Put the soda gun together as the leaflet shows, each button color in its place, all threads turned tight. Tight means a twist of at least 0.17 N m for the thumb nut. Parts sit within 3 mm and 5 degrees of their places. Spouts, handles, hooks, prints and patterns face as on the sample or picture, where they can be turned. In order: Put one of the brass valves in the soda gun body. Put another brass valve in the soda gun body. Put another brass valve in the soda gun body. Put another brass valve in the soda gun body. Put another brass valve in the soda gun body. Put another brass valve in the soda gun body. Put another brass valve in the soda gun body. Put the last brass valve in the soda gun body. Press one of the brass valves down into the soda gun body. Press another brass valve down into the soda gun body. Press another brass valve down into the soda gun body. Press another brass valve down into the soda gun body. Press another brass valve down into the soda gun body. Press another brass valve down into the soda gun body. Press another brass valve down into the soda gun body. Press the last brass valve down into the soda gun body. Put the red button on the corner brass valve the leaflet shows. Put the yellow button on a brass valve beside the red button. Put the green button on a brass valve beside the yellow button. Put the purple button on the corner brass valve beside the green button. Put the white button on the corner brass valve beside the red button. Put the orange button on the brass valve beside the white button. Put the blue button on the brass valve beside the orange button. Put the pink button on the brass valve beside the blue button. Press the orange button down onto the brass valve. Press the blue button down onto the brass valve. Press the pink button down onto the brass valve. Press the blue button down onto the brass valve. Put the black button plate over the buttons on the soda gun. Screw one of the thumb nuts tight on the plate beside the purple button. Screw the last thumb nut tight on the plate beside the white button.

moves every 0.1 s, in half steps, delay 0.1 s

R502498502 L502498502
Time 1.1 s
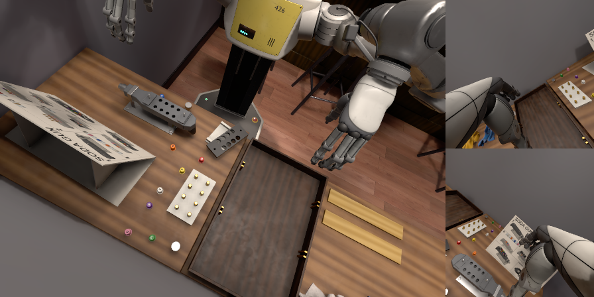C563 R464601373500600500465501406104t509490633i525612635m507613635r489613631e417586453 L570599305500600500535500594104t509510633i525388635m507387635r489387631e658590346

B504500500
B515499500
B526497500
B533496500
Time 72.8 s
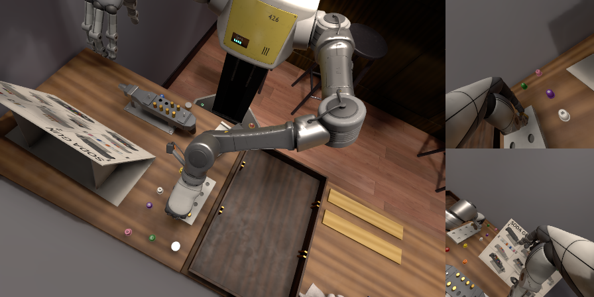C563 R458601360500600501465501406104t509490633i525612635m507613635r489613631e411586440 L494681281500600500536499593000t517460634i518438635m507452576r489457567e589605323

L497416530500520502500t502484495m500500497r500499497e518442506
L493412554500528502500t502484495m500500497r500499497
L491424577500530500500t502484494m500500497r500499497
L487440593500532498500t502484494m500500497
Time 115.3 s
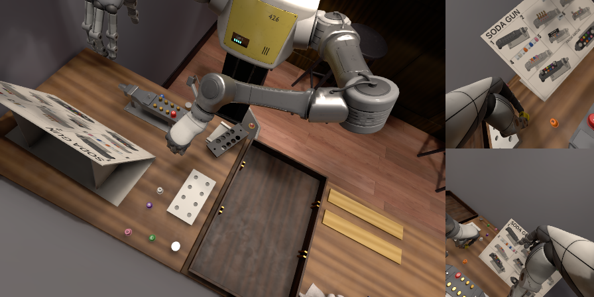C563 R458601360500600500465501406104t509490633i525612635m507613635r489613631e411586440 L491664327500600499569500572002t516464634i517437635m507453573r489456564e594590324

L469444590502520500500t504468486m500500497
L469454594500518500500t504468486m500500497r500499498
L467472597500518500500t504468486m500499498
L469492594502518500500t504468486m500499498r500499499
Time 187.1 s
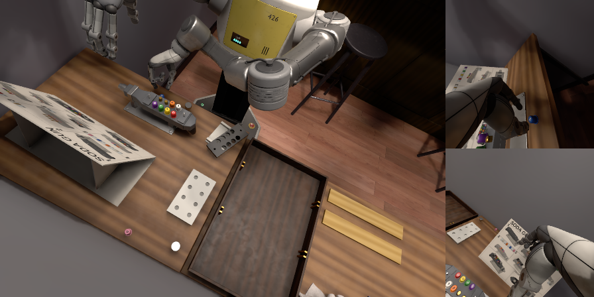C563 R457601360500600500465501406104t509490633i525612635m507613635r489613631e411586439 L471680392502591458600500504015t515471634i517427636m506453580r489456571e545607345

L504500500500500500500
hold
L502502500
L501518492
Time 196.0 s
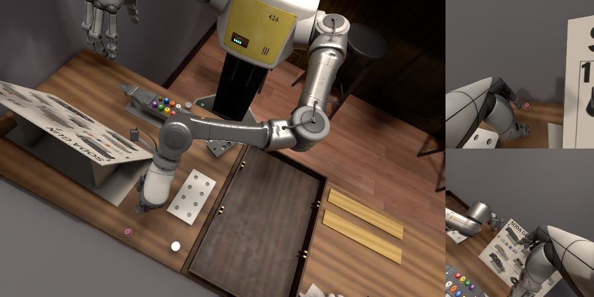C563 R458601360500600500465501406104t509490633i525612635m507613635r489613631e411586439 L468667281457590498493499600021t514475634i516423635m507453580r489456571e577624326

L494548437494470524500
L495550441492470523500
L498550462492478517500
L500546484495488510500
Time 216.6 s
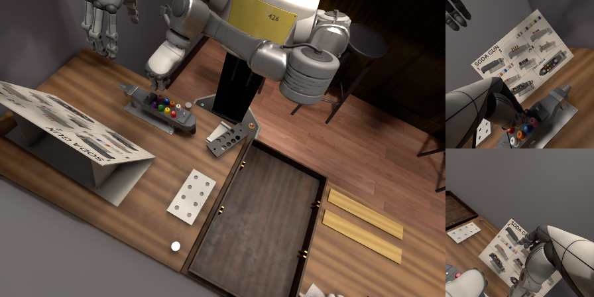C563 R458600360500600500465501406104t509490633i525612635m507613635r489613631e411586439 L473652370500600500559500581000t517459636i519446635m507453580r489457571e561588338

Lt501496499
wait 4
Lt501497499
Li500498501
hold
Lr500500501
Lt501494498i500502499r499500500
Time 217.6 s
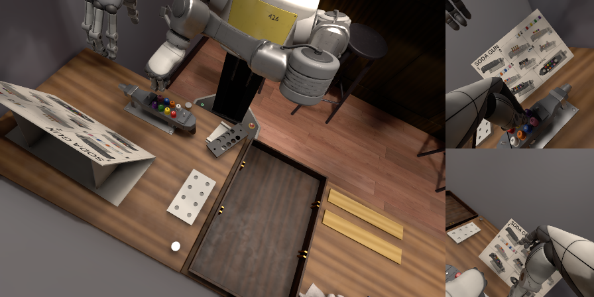C563 R458600360500600500465501406104t509490633i525612635m507613635r489613631e411586439 L474652370500600500559500581000t517459635i519445636m507453580r489457571e561588337

Lt501493498i500503499m500500498r500500498
Lt501495499i500501500m500500497
Lt501497499i500498500m500500499r500500499
Lt501495498i500501499
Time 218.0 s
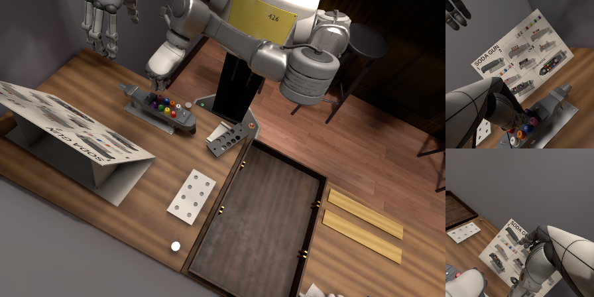C563 R458600360500600500465501406104t509490633i525612635m507613635r489613631e411586439 L474652370500600500559500581000t517458635i518445635m507453578r489457569e561588337

Lt501494498i500504498m500500499r500499499
L502500502m500500497r500499498
L502510502m500500497r500499497
L500522502i501504499m500500497
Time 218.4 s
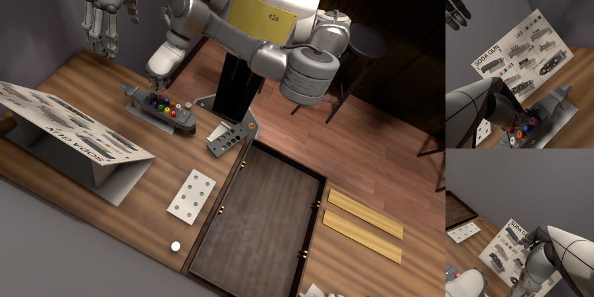C563 R458600360500600500465501406104t509490633i525612635m507613635r489613631e411586439 L473652370500600500559500581000t517456634i518444635m507453577r489456568e560588338

L500530502
L500532502r500500499
L500532502
L500528502
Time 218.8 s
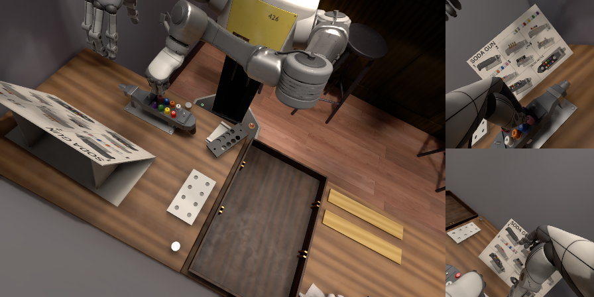C563 R457601360500600500465501406104t509490633i525612635m507613635r489613631e411586439 L473658370500600500559500581000t517456634i518443636m507453574r489455566e559592337

L504522500
L506516501
L506508501i501507497
L508510499t502492497i502511496m500500501r500500501
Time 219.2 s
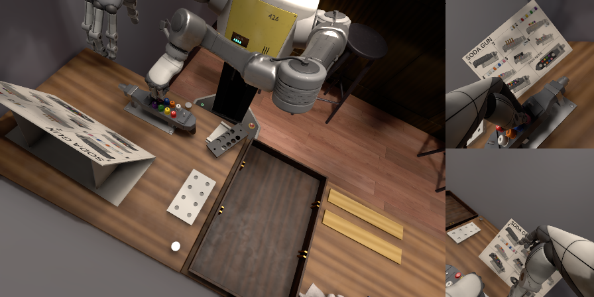C563 R458600360500600500465501406104t509490633i525612635m507613635r489613631e411586439 L473662370500600500559500581000t517456634i518443636m507453574r489455566e558595337

L508512499
L508514499t502491497m500500502r500500502
L508520501t502491498i501511496
hold
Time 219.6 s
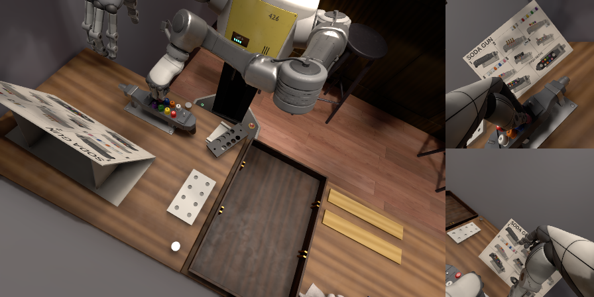C563 R458600360500600500465500406104t509490633i525612635m507613635r489613631e411586439 L473662370499600500559501581000t517456634i519444635m507453575r489456567e559595336

L506508501
L504492500i501512496e497488506
L504472500t501491498
L504456502t501490497i501509497
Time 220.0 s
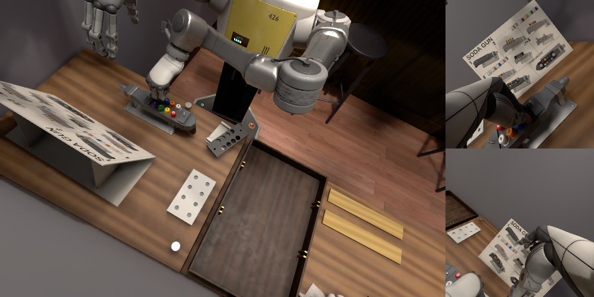C563 R457601360500600501465501406104t509490633i525612635m507613635r489613631e411586439 L473662370500600500559500581000t517456635i518444636m507453576r489455568e559595337

L504458504t501491497i501506498
L502470502t501492497i501505498m500500501r500501501
L502484500t501491497i501508497
L502494500t501487496i502512496
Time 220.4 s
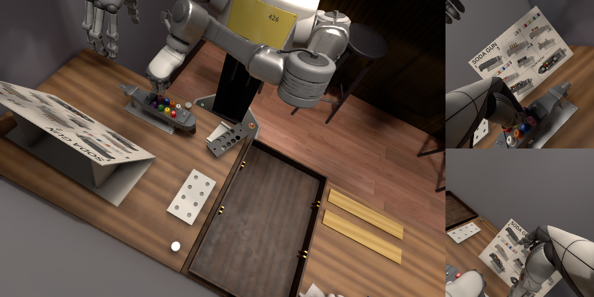C563 R458600360500600500465500406104t509490633i525612635m507613635r489613631e411586439 L473654370500600500559500581000t517456635i518444636m507453576r489456568e560590337

Lt502484494i503515494m500500499r500500499
Lt501489496i502511496m500500497r500500497
Lt500497499i500503499m500500497
Lt501496499i500504499r500499498
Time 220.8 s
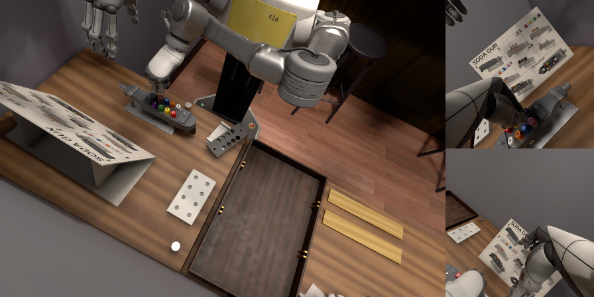C563 R458601360500600501465501406104t509490633i525612635m507613635r489613631e411586439 L473654370500600500559500581000t518455635i519444636m507453575r489456567e560589337

Lt501496498r500499500
L504500500i501504499m500500501
L512506497t501496498r500500501
L523514492t501495498i501504498
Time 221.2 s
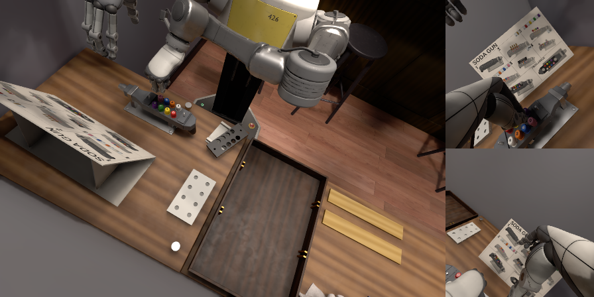C563 R457601360500600500465501406104t509490633i525612635m507613635r489613631e411586439 L473654370500600500559500581000t517456634i518444636m507453574r489455566e561590337

L527520488
L527522490m500500499r500500499
L521524494i500504499
L512526497i500504499
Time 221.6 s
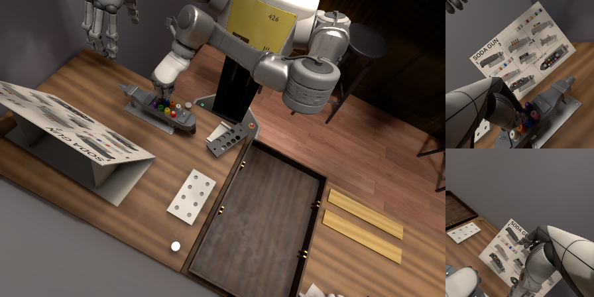C563 R458600360500600500465501406104t509490633i525612635m507613635r489613631e411586439 L478658368500600500559500581000t518456634i519443635m507453575r489456566e564592334

L506522499
L504514502
L502508502i501507498
L502508504t502492498i502511496m500500501r500500501
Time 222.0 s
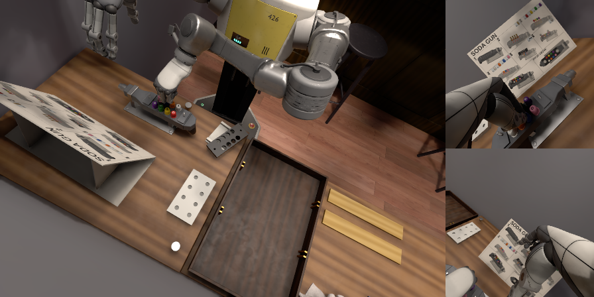C563 R458600360500600500465501406104t509490633i525612635m507613635r489613631e411586439 L479662367500600500559500581000t517456634i518443636m507453574r489456565e564595333

L502512504m500500502
L502514504t502491498r500500502
L502520504i501511496e494504503
Lm500500501e496504502
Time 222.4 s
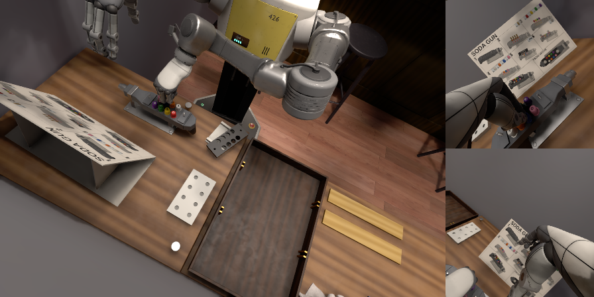C563 R458600360500600500465501406104t509490633i525612635m507613635r489613631e411586439 L479662367499600499559501581000t517456634i519444636m507453575r489456567e564595333

L502506502
L502488502i502512496
L500470502t501490498
L502456502t501490497i501509497
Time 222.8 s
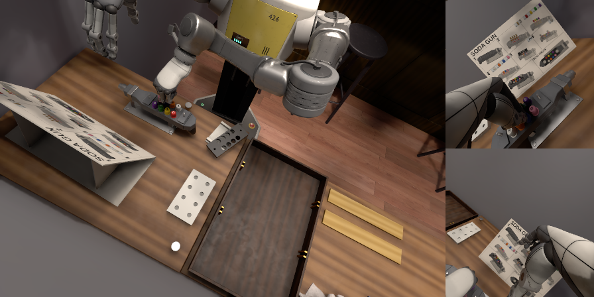C563 R457601360500600501465501406104t509490633i525612635m507613635r489613631e411586439 L479661367500600500559500580000t517456635i518445636m507453576r489456567e564593334

L504458502t501494498i500503499r500501501
L506470503t501497499i500501500m500500502r500501502
Lt501494498i501503499
L502496500t501488497i501510497
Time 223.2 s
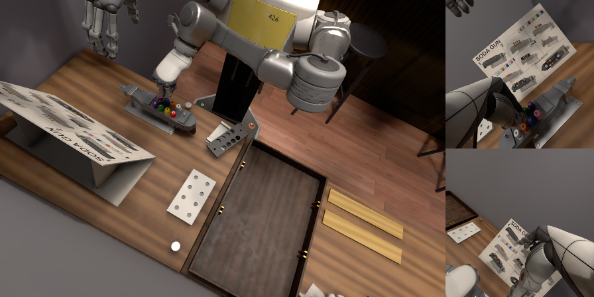C563 R458600360500600500465500406104t509490633i525612635m507613635r489613631e411586439 L479654367500600500559500581000t517457635i518444636m507453577r489456568e565589335

Lt502487496i502512496m500500499r500500499
Lt501491497i501509497m500500497r500500497
Lt501498499i501503499m500500497
Lt500498499i500501500m500500499r500499499
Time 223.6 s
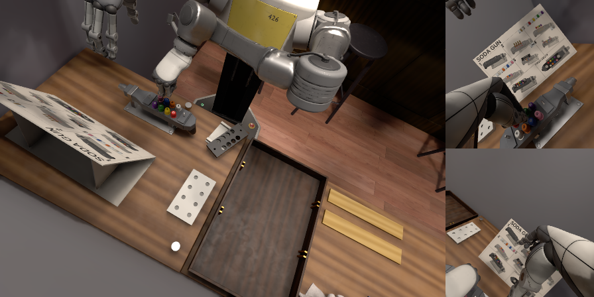C563 R457601360500600501465501406104t509490633i525612635m507613635r489613631e411586439 L479654367500600500559500581000t517455635i518444636m507453577r489457568e565589335

Lt500499499i500499500m500500502r500500502
Lm500500503r500500503
Lt501495498i500502499
Lt501496499i500499500m500500502
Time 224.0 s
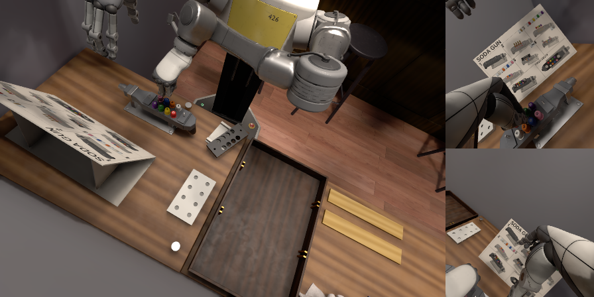C563 R458600360500600500465501406104t509490633i525612635m507613635r489613631e411586439 L479654367500600500559500581000t517458635i518445635m507453577r489456569e565589335

Lr500500501
Lr500500501
Lt501497499r500500501
Lm500500501
hold
Lt501496499
hold
hold
hold
hold
hold
Lt501497499
hold
hold
Lm500500499
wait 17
Lt500498499i500495501
Lt498510502i499480504m499499512
Lt495530502i502460503m498490534
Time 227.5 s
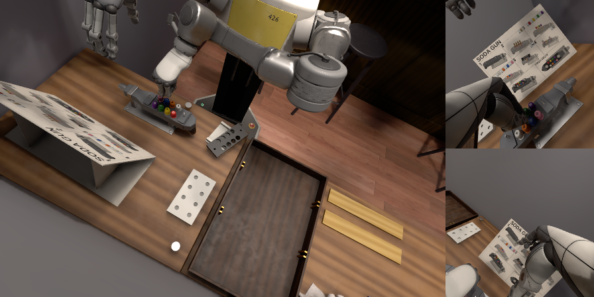C563 R458601360500600500465501406104t509490633i525612635m507613635r489613631e411586439 L479654367500600500559500581000t517459635i519446635m507453579r489456571e565589335

Lt493540500i503453500m499460550
Lt494540496i506465497m501438540r500500501
Lt496526496i506480497m502447519
Lt498513497i504486496m502476502
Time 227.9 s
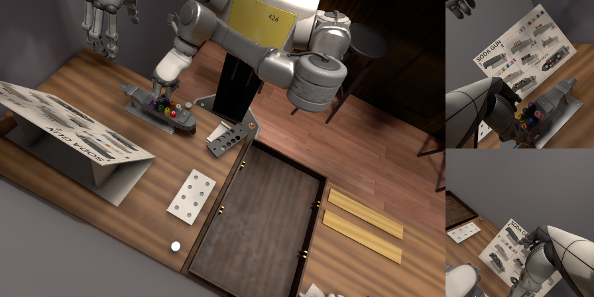C563 R458601360500600500465501406104t509490633i525612635m507613635r489613631e411586439 L479654367500600500559500581074t510498636i521400638m505416632r489456571e565589335

Li502492498m500491500
hold
L504486500500496500500t501494501i500504501m500505501
L504464500498492500500t501491501i500509501m500511500
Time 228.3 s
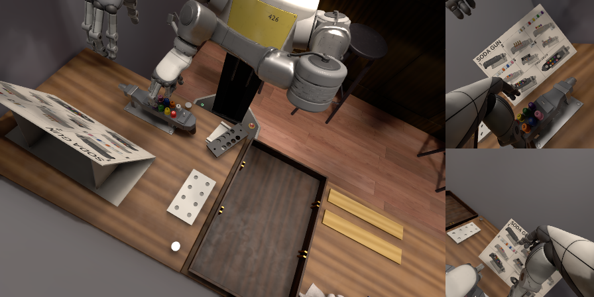C563 R458601360500600500465501406104t509490633i525612635m507613635r489613631e411586439 L479654367500600500559500581104t509511633i526387634m507388635r489456571e565589335

L514448497498484498500t502488501i500512501m500511500
L533446491498474496500t501494500i500510500m500504500
L552456483497466494500t501496500i500503500m500504500
L566470478497462494500t500499500i500499500m501500500
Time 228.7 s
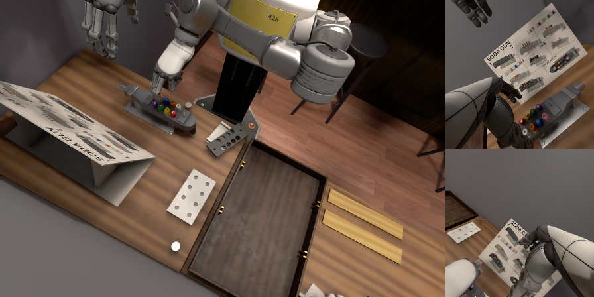C563 R457601360500600500465501406104t509490633i525612635m507613635r489613631e411586439 L482645366501600499549500587083t511499634i525400636m507399636r489456571e566583336

L573484475497462494500t500490500i500503500m500505499r500500499e528456505
L575494473497462492500t500499500i500500499m500501500r500501500e529442513
L575500475499462492500t499500500i500499500r500501500e531440517
L575506473499462492500i500501500m500499500r500500501e531446517
